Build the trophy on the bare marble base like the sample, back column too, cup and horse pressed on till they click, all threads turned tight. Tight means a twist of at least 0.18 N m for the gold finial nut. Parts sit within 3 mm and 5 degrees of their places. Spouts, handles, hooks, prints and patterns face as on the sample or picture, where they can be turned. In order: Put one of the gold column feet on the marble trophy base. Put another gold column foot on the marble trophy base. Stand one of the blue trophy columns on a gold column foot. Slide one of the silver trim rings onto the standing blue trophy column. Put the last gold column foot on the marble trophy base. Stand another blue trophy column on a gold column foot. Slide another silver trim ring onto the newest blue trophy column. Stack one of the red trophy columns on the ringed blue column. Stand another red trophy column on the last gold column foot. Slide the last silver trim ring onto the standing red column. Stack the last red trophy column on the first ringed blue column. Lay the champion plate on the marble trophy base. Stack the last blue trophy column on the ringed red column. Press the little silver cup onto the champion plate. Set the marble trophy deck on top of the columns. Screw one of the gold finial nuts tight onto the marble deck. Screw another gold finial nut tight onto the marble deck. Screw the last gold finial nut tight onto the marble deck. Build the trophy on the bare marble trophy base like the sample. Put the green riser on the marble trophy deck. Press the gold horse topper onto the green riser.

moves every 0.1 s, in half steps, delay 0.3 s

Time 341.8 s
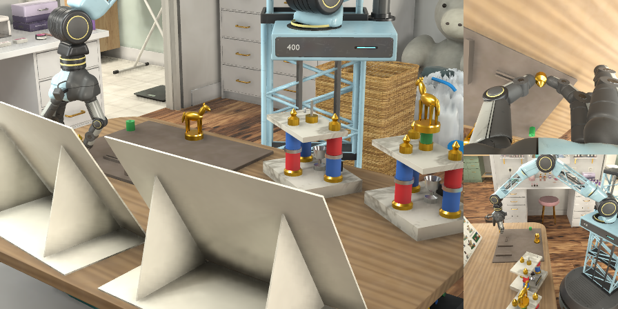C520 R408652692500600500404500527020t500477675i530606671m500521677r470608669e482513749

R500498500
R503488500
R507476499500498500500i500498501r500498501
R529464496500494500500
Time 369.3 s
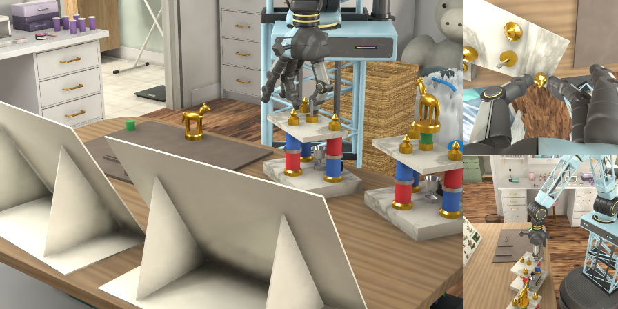C520 R543626678500600501434499575029t500472676i530600674m500524678r470601674e559472756

R498500501500400500500t500503500i500510492m500498500r500509493
R500500500500402500500t500505500m500496500
R501500502500408500500t500505500m500496500e460502506
R500502500502438499500t500505500m500496500
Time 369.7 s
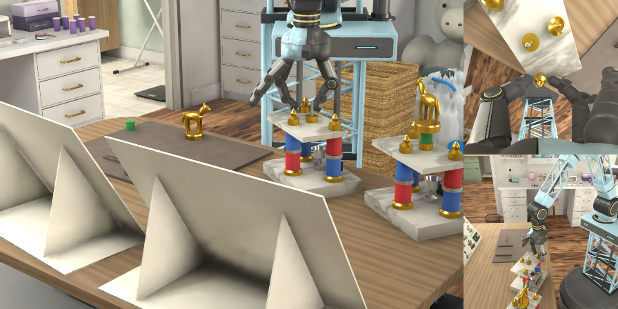C520 R543626678499600501400499505030t500472676i530618662m500525678r470619662e552472757

R498502501500470497500t500501500m500499500
Rt500505498i500498501m500493498r500498501
Rt500509496i500494505m500487495r500495505
Rt500512495i500493506m500482493r500493506
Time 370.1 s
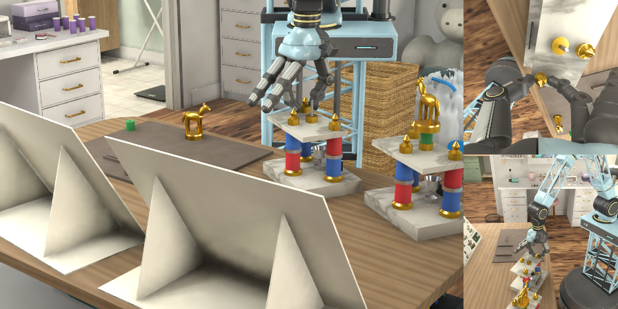C520 R543626678499600501414500449024t500476676i530625657m500523678r470625657e545472758

Ri500492506r500492506
Ri500492506r500492506
Ri500492506r500492506
Ri500492505r500492505
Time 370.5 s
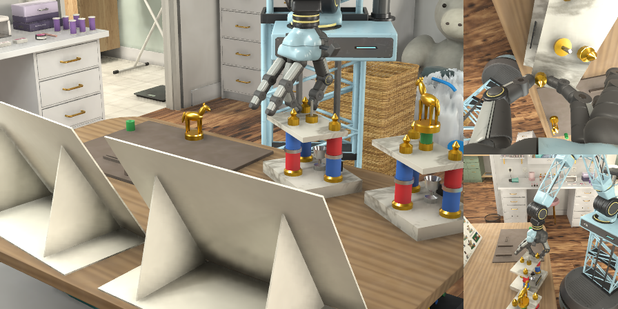C520 R543626678500600501418501443021t500477676i530621660m500521678r470622660e544472758

Ri500492505r500492505
R500500500500506500500i500492505r500492505
R500498500500540500500i500492505r500492505
R502498499500576500500i500492504m500484494r500492504
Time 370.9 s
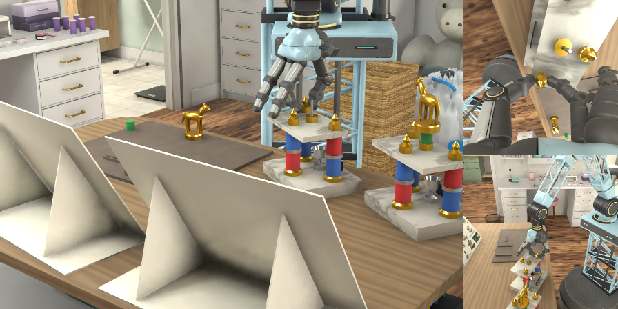C520 R543626678500600501418501443021t500477675i530610668m500521677r470610668e544472758

R500498497500596500500t500511497r500495502
R500498497500600500500t500511496i500496501m500483494r500497501
R500498497500600500500i500497501r500496501
R500498497500598500500
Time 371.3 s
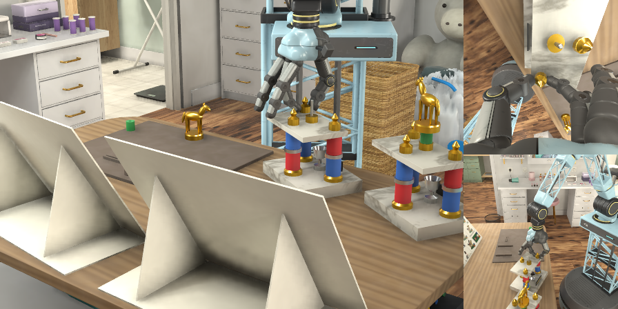C520 R543626678500600501406501467020t500477675i530600674m500521677r470600674e547472758

R499498498500598500500r500498501
R499498498500600500500
R499498498500600500500
R499498498500600500500
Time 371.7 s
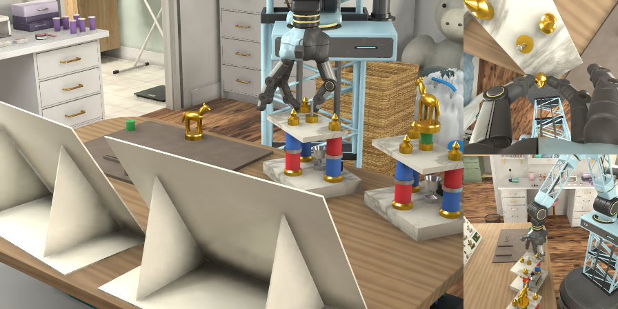C520 R543626678500600501404500529021t500477676i530596675m500521678r470595676e554472757

R499498498500600500500
R499496498500580500500t500506498m500491497e523502499
R499496498500546500500t500499500m500499500
Rm500501500
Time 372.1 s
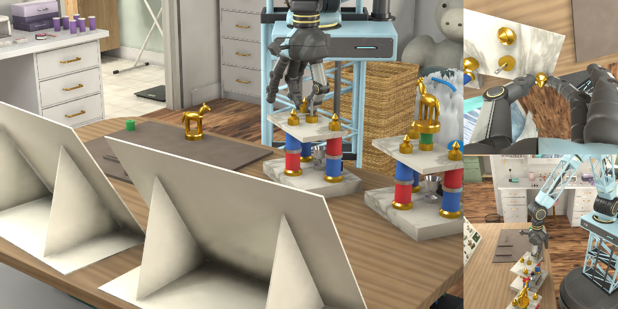C520 R543626678501600501447500585020t500477675i530595676m500521678r470595676e562473756

R500498500500504500500t500499500
R500498500500480500500t500499500m500500499
R498500501500440500500t500498500m500500499
R498500501498410501500t500497500m500501499
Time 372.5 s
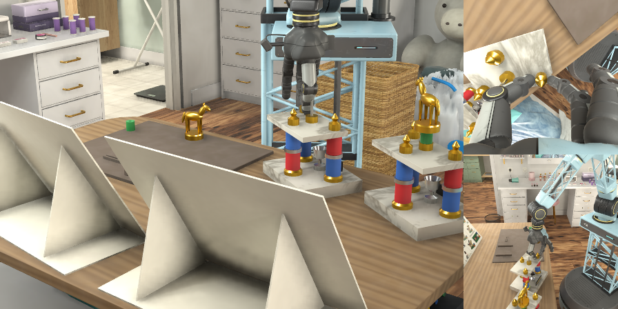C520 R543626678501600500492500600023t500477676i530595676m500523678r470595676e565473756

R500500500498400501500
R501500502500400500500i500510495m500501500r500510495
R500500500500402500500t500499500i500519489m500501501r500517491
R500500500500402500500t500499500i500520488r500517490
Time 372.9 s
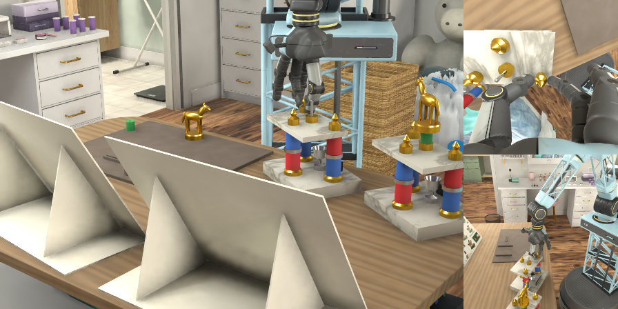C520 R543626678500600500457500590026t500475676i530595676m500524677r470595676e562472756

R500498500500400500500i500518488r500516489e460498506
R500500500500400500500i500511492r500514490
R498500501500402500500t500502500i500508493m500497500r500511491
R501500502500402500500t500505500m500495500
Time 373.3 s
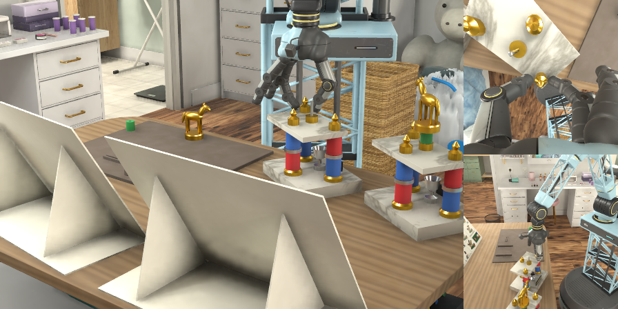C520 R543626678500600500408500540029t500473676i530611667m500525678r470609669e555472757

R500500500500408500500m500495500
R500502500500438500500t500504500i500501499m500499500
R500504500500470500500t500501500m500498499
Rt500505498i500497503m500492497r500498502
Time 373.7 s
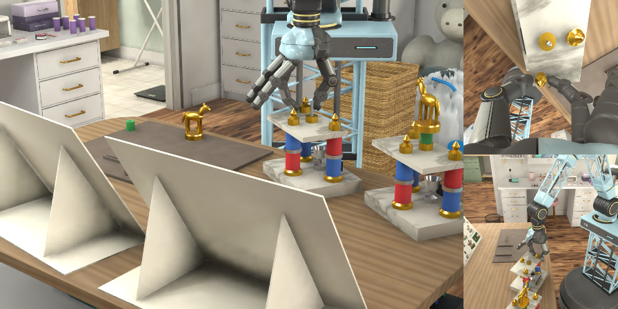C520 R543625678500600501405500470025t500474676i530624658m500523678r470623658e548472758

R500502500499506498500t500509497i500494505m500485495r500495505
R500500500499540498500t500511496i500493506m500482494r500492506
R500498500500576500500i500492506m500483494r500492506
R500498500500596500500t500511496i500492506m500483494r500492506
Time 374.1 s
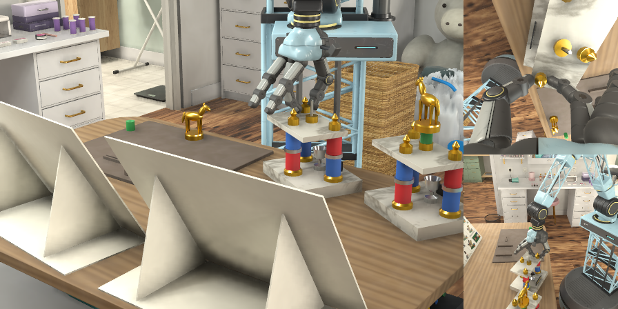C520 R543626678500600501418500443023t500476676i530625657m500522678r470624657e545472758

R500498500500600500500i500492506r500492505e529500496
R500498500500600500500t500511496i500492505r500492505
R500500500502600499500i500492505r500492505
R500498500500600500500i500492505r500492505
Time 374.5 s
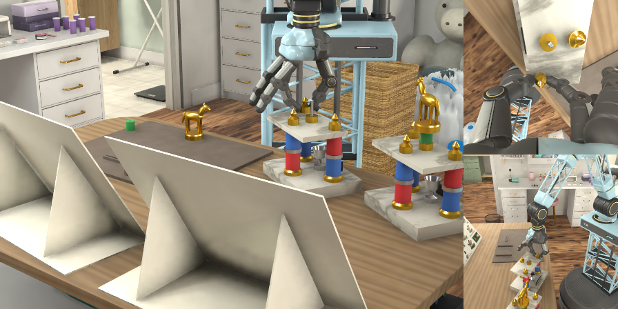C520 R543626678500600500401500484020t500477676i530615665m500520678r470615664e550472758

R500498500500598500500i500492505r500492505
R502498499500598500500i500492504r500491504
R502498499500600500500i500494503r500492504
R502498499500600500500i500495502
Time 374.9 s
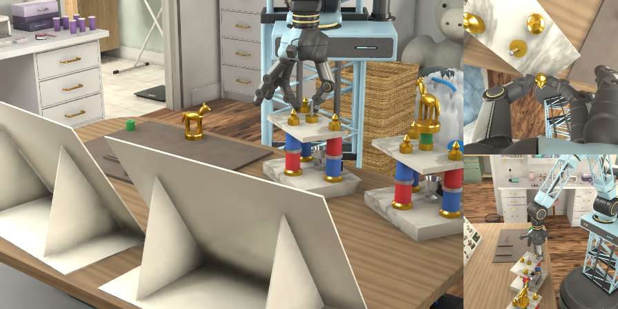C520 R543626678500600501416500553020t500477675i530605671m500520678r470605671e556472757

R502498499500580500500t500505498i500499500m500491497r500500501
R502496499500544500500t500499500i500503499m500499500r500504498
R500496500500516500500m500500499
Rt500499500m500500499
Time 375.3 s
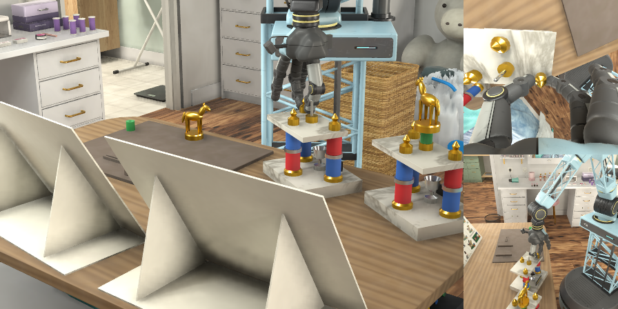C520 R543626678500600500472500596020t500477675i530597675m500521678r470596676e564473756

R500500500500478500500t500499500
R500500500500440500500t500498500m500500499e471496504
R500500500500412500500t500497500m500502500
R497500500500402500500t500498500
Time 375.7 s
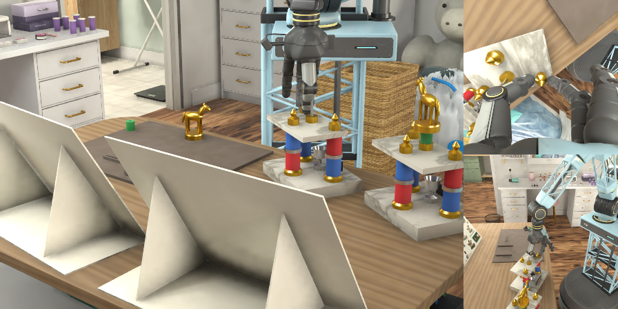C520 R543625678500600500492500600024t500476675i530600674m500523678r470599674e566473756

R500500500500400500500
R500500500498400501500t500499500i500512493r500512493
R500498500498400501500i500515490r500516490
R500500500500402500500i500514490r500516490
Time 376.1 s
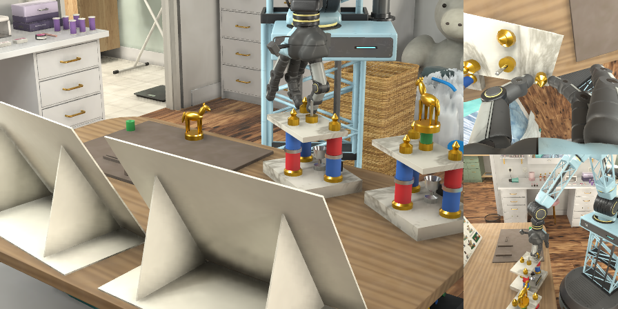C520 R543626678500600501442500581027t500474676i530600674m500524678r470600674e560472756

R500500500500402500500t500499500i500512491r500512491e459500504
R498500501500402500500t500502500i500511491m500498500r500511492
R498500501500402500500t500504500m500495500
R501500502500406500500
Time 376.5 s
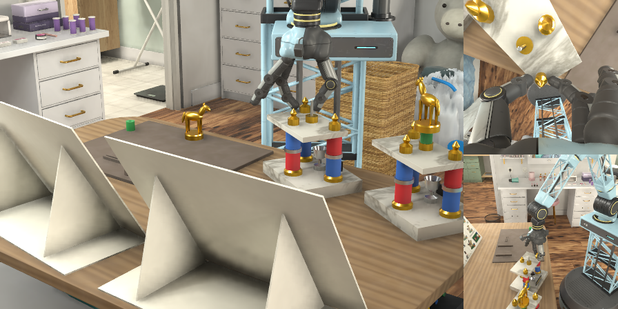C520 R543625678500600500403500523029t500473676i530613666m500525678r470614665e554472757

R500502500500436500500t500504500m500495500
R498502501502470499500t500501500m500497499
Rt500505498i500496503m500492497r500497503
R500502500500506500500t500509496i500493506m500485494r500493506
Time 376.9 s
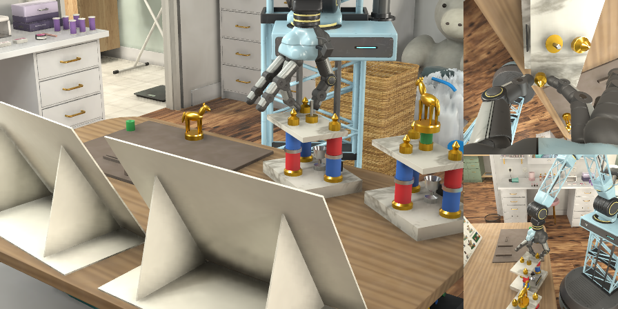C520 R543626678500600500411500454024t500475676i530624657m500522678r470625657e546472758

R501500502500542500500t500511496i500492506m500484494r500493506
R501500502500576500500i500492506m500484494r500492506
R500500500500596500500i500492506r500492506
R500500500500600500500i500492505r500492506
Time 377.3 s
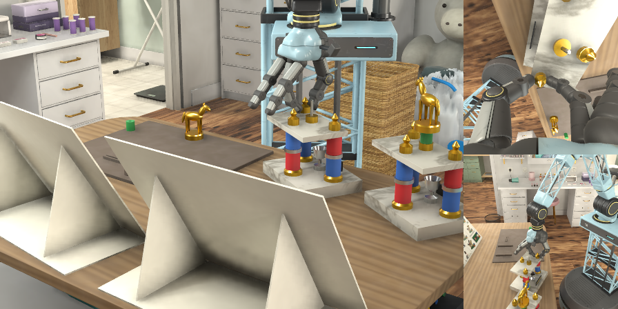C520 R543626678500600501418501443021t500476676i530622659m500520678r470623658e545472758

R502500499500600500500i500492505r500492505
R502500499500600500500i500492505r500492505e528500499
R502498499500598500500i500493504r500493504
R500498500500598500500i500493504m500483494r500492504
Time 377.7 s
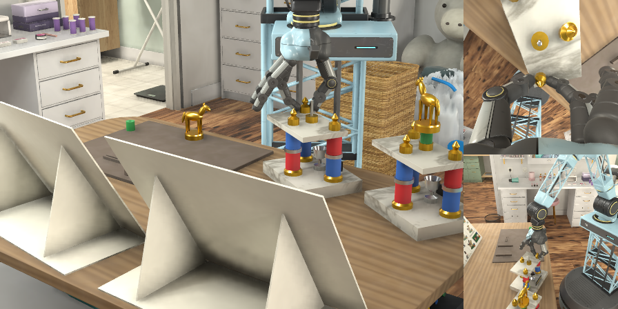C520 R543626678500600501400500493019t500477675i530612666m500520677r470614666e551472757

R502500499500598500500i500493504
R502500499500600500500i500494503r500494503
R502498499500600500500i500494503r500494503
R502498499500580500500t500505498i500499500m500491497r500498501
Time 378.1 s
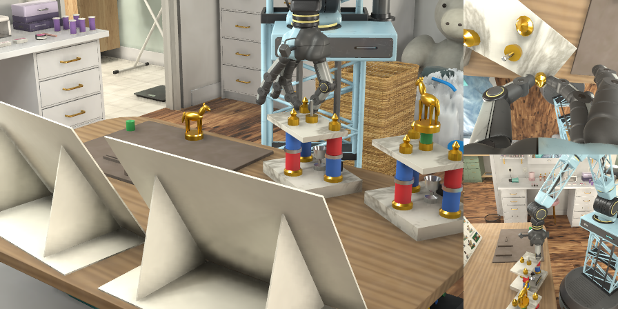C520 R543626678500600501420500561019t500477675i530603672m500520677r470604672e558472757

R502496499500544500500t500499500i500503498m500499500r500503499
R499496498500516500500i500504498m500500499r500504498
Rt500499500m500500499
R500500500t500499500m500500499
